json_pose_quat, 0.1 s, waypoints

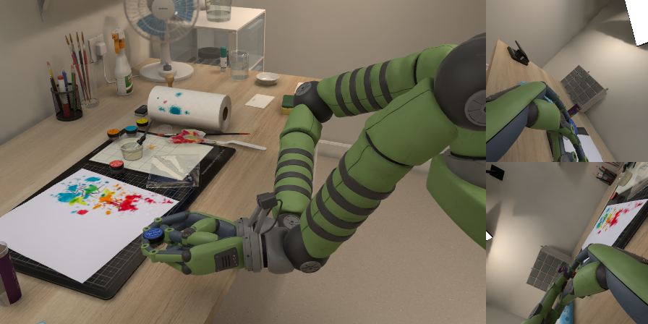R 673 -319 106, 93 34 12, 35 -94 -3, 32, tips 14 7 146, 15 73 144, 7 35 76. L 669 -320 123, 50 -85 -15, -86 -50 -6, 18, tips 16 -19 147, 15 -67 144, 6 -37 66. Camera 821 330 646, -37 -78 -50, -90 43 1
{"right": {"position": [0.673, -0.319, 0.106], "rotation": [0.143, -0.655, -0.106, -0.734], "gripper": 0.032, "thumb": [0.014, 0.007, 0.146], "index": [0.015, 0.073, 0.144], "middle": [0.007, 0.035, 0.076]}, "left": {"position": [0.669, -0.320, 0.123], "rotation": [0.306, 0.645, -0.397, 0.577], "gripper": 0.018, "thumb": [0.016, -0.019, 0.147], "index": [0.015, -0.067, 0.144], "middle": [0.006, -0.037, 0.066]}}

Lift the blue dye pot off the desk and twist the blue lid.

{"right": {"position": [0.670, -0.322, 0.104], "rotation": [0.143, -0.654, -0.106, -0.735], "gripper": 0.036, "thumb": [0.015, 0.000, 0.144], "middle": [0.006, 0.035, 0.079]}, "left": {"position": [0.670, -0.322, 0.123], "rotation": [0.304, 0.647, -0.394, 0.578], "gripper": 0.003, "thumb": [0.016, -0.030, 0.148], "index": [0.016, -0.054, 0.140], "middle": [0.007, -0.036, 0.066]}}
